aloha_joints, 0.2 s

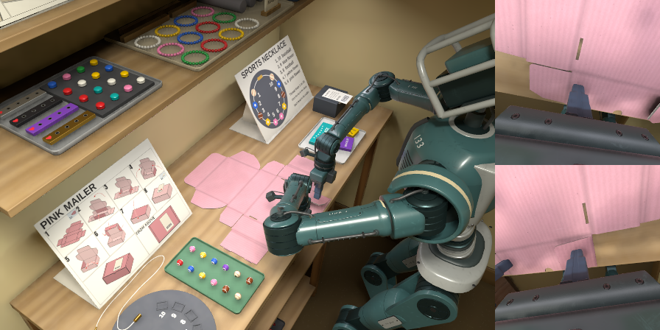R joints 76 26 -104 102 74 -66 81, 389 -38 26, -1 14 -99, -1 -99 -14, 0. L joints 77 38 -107 108 71 -70 76, 385 141 15, 0 1 -100, 1 -100 -1, 0. Torso joints 423. Base. Camera 30 980 1098, 40 -63 -66, -84 -54 0
[1.339, 0.665, -1.875, 1.890, 1.239, -1.220, 1.320, 0.00, 1.322, 0.449, -1.815, 1.788, 1.299, -1.153, 1.405, 0.00, 0.423, 0.000, 0.000, 0.000]

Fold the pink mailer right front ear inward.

[1.339, 0.667, -1.874, 1.895, 1.240, -1.221, 1.320, 0.00, 1.305, 0.447, -1.820, 1.774, 1.285, -1.140, 1.400, 0.00, 0.422, 0.000, 0.000, 0.000]
